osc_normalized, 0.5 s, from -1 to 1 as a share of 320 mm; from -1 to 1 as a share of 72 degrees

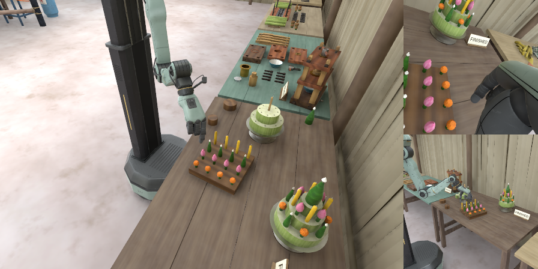R 507 -341 203, -1 1 -100, 77 -63 -1, 58, tips 20 1 149, 20 105 150, 8 52 90, -14 49 80. Base. Camera 864 -994 847, -34 67 -66, 88 47 2

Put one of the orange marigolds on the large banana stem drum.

[0.061, -0.122, -0.155, -0.005, -0.001, -0.069, 0.47, 0.000, 0.044, 0.001, 0.000, -0.056, 0.000, 0.000, 0.000, 0.000, 0.000, 0.000, 0.000, 0.000, 0.000, 0.000]
